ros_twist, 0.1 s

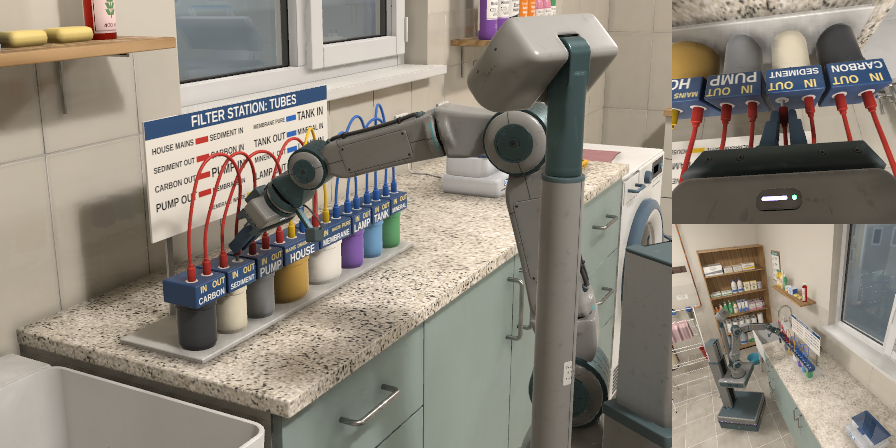R 535 349 1068, 60 38 -70, -53 85 1, 13. Base. Camera -928 884 1523, 86 -43 -26, -45 -89 -2

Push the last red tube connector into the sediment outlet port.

twist: {linear: {x: -0.004, y: 0.000, z: -0.048}, angular: {x: 0.00, y: 0.00, z: 0.00}}
gripper: {position: 0.000}
cmd_vel: {linear: {x: 0.000, y: 0.000}, angular: {z: 0.00}}
